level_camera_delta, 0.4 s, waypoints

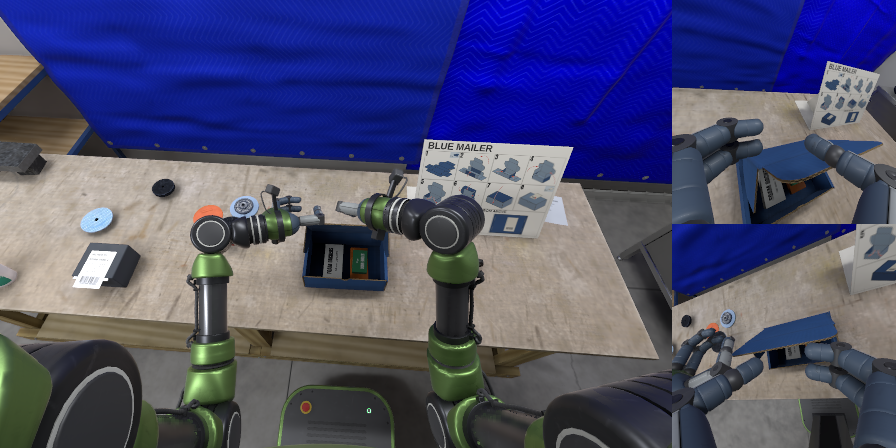R 63 551 370, -18 84 52, 95 29 -13, 40, tips 0 -29 130, 12 28 131, -12 28 131. L -63 603 438, 52 45 73, 86 -28 -44, 39, tips 0 29 129, 12 -28 131, -12 -28 131. Base. Head 3 57. Camera 1792, 0 84 54, 100 0 0

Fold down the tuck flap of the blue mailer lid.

R458474526427487514501t500500500i500501500m500500500 L555580570440495525501t500500500i500500500m500500500 B500500500
